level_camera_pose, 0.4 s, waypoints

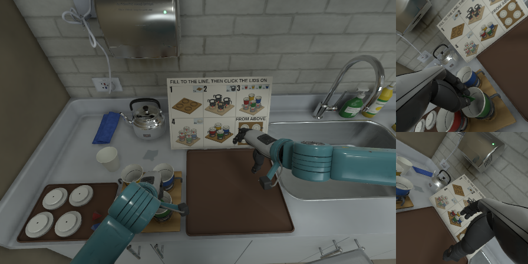R 145 474 350, -11 97 24, -39 -26 88, 88, tips 15 -5 124, 24 98 125, 6 98 125. L -116 539 245, 0 100 0, 19 0 -98, 2, tips 15 -37 124, 24 -54 126, 6 -54 125. Base. Head -12 47. Camera 676, 0 73 68, 100 0 0
R536619337489597524461474588088t500500500i500500500m500500500 L471635311500600500519500402002t500500500i500500500m500500500 B500500500 E500500

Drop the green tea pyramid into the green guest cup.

L471640311500600500519500402000t501498500i499502499m500501499
